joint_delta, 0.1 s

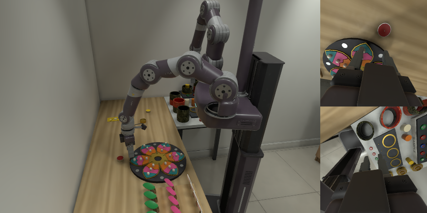R joints 70 -12 47 120 0 26 -70, 142 -408 1102, 0 1 -100, 0 -100 -1, 26. L joints -11 61 33 63 0 25 33, 484 107 864, -2 0 -100, 38 -93 -1, 56. Torso joints 864. Base. Camera 235 954 1574, 9 -89 -45, -99 -10 0

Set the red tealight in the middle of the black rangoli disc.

R501500500500499500499500 L519585426399496586485500 B500500500
